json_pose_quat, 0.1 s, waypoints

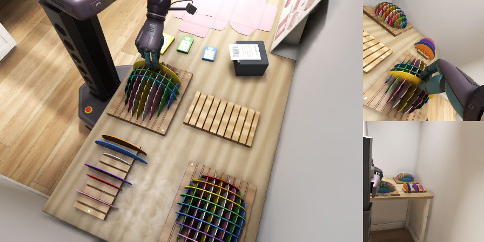R 417 -65 126, 4 -10 -99, 25 -96 11, 2, tips 16 39 125, 23 56 125, 7 55 125, -10 43 56, -22 42 51. Base. Camera 778 -460 754, -23 38 -90, 82 57 3
{"arm": {"position": [0.417, -0.065, 0.126], "rotation": [0.053, 0.990, 0.129, 0.012], "gripper": 0.002, "thumb": [0.016, 0.039, 0.125], "index": [0.023, 0.056, 0.125], "middle": [0.007, 0.055, 0.125], "ring": [-0.010, 0.043, 0.056], "little": [-0.022, 0.042, 0.051]}, "base": [0.000, 0.000, 0.000]}

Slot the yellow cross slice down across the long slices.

{"arm": {"position": [0.416, -0.065, 0.127], "gripper": 0.005, "thumb": [0.016, 0.038, 0.125], "index": [0.024, 0.057, 0.125], "middle": [0.007, 0.058, 0.125]}}
